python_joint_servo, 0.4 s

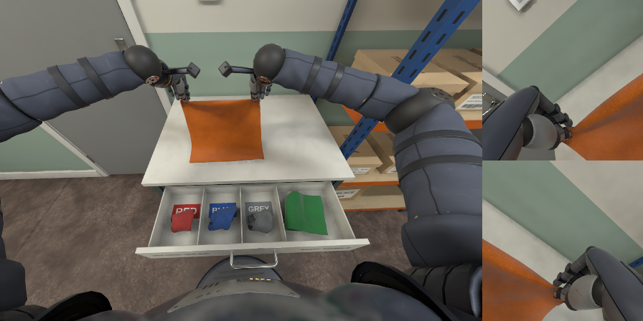R joints 91 31 -82 97 44 -81 71, 654 -102 996, 23 -3 -97, 97 -8 23, 0, tips 14 40 125, 21 54 127, 1 51 125, -12 47 122, -28 49 109. L joints 99 39 -93 96 54 -62 61, 669 144 997, 24 -2 -97, -97 9 -24, 0, tips 14 -39 125, 22 -53 126, 1 -50 126, -13 -47 122, -28 -49 109. Torso joints 605. Base. Head -5 52. Camera 125 -7 1310, 61 -5 -79, -9 -100 0
right.servo_j([1.597, 0.533, -1.435, 1.685, 0.776, -1.419, 1.241])
right.gripper.move(0.000)
right.move_thumb(0.014, 0.040, 0.125)
right.move_index(0.021, 0.054, 0.127)
right.move_middle(0.001, 0.051, 0.125)
right.move_ring(-0.012, 0.047, 0.122)
right.move_little(-0.028, 0.049, 0.109)
left.servo_j([1.726, 0.689, -1.616, 1.670, 0.949, -1.089, 1.062])
left.gripper.move(0.000)
left.move_thumb(0.014, -0.039, 0.125)
left.move_index(0.022, -0.053, 0.126)
left.move_middle(0.001, -0.050, 0.126)
left.move_ring(-0.013, -0.047, 0.122)
left.move_little(-0.028, -0.049, 0.109)
torso.move(0.605)
base.move(0.000, 0.000, 0.000)
head.move(-0.088, 0.907)

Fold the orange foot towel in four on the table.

right.servo_j([1.577, 0.511, -1.445, 1.609, 0.737, -1.358, 1.220])
right.move_thumb(0.020, 0.078, 0.104)
right.move_index(0.019, 0.031, 0.116)
right.move_middle(0.005, 0.040, 0.119)
left.servo_j([1.718, 0.656, -1.650, 1.599, 0.917, -1.021, 1.068])
left.move_thumb(0.020, -0.079, 0.104)
left.move_index(0.018, -0.028, 0.115)
left.move_middle(0.005, -0.039, 0.119)
left.move_little(-0.028, -0.048, 0.109)
torso.move(0.602)
head.move(-0.086, 0.907)
